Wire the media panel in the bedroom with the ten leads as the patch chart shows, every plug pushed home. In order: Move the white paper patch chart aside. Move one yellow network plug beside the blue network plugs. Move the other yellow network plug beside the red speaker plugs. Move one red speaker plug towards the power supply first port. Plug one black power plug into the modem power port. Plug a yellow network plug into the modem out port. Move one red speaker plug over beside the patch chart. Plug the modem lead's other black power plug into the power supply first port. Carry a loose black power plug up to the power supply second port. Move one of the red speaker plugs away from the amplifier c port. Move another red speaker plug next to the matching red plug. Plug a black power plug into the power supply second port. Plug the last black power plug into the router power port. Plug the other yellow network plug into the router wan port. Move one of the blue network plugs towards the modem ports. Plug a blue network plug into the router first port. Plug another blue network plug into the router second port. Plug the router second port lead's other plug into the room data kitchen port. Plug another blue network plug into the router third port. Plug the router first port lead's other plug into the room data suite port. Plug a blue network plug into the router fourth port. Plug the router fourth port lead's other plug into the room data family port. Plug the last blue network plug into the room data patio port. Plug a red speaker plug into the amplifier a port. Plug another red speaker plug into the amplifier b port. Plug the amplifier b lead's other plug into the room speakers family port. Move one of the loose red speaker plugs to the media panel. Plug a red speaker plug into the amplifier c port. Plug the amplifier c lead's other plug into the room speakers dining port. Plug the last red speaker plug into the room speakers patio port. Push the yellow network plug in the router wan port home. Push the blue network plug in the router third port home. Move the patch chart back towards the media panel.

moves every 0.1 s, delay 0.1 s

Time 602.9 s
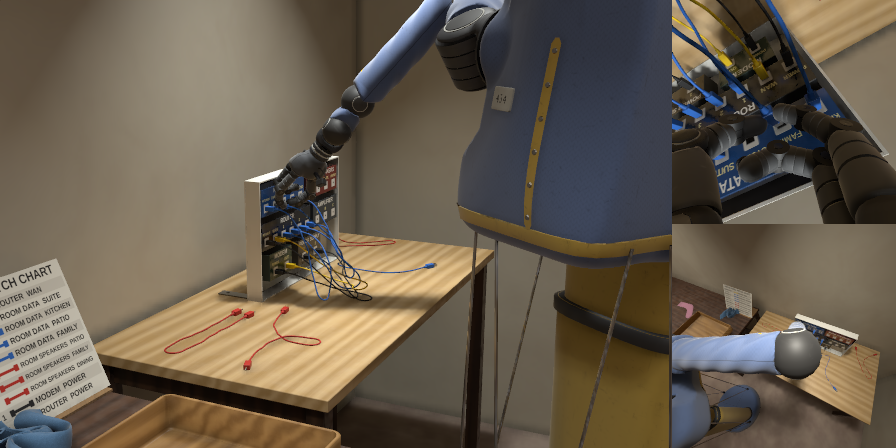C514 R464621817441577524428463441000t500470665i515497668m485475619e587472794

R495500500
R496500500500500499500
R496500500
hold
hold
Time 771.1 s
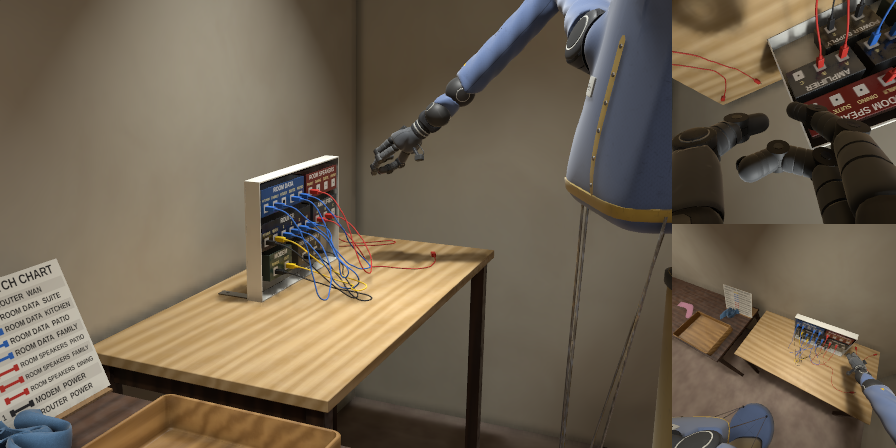C514 R535612907432567529436465432000t500471671i515512678m485475619e664472861

B486460501
B486461501
B486462501
B487463500
B487465500
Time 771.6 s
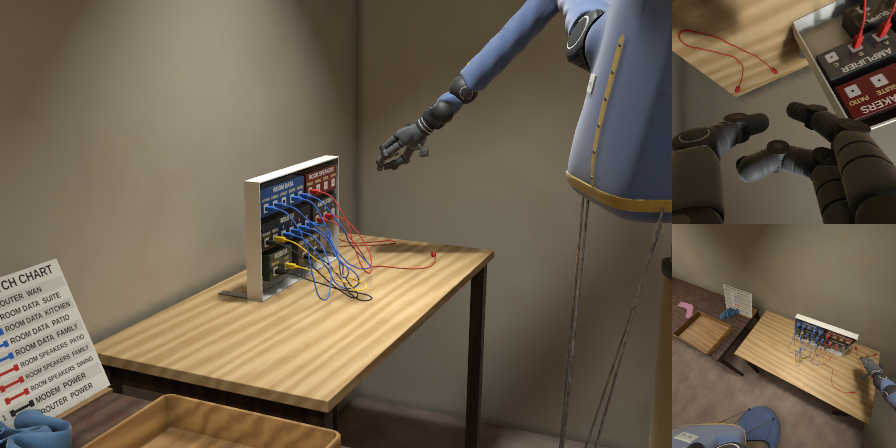C514 R542612929432567529436465431000t500471671i515512678m485475619e672472886

B488466501
B489468501
B490471500
B491474500
B491477501
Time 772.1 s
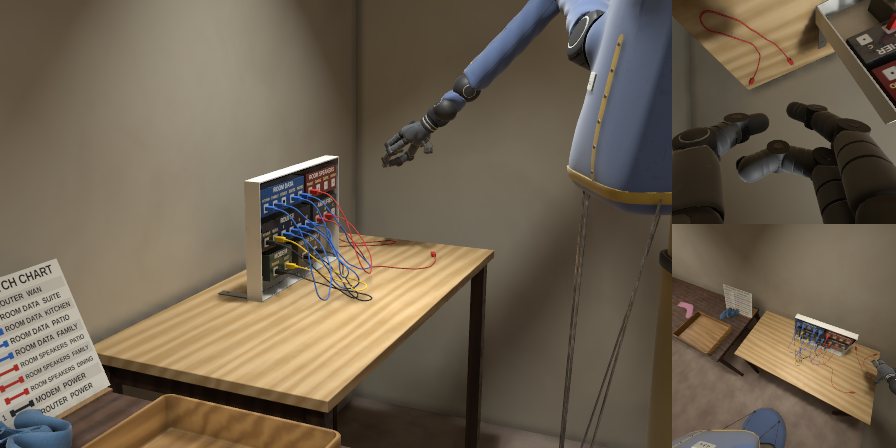C514 R546612945432567529436465431000t500471671i515512678m485475619e676472902

B492479501
B494482500
B495485500
B496489500
B497492500
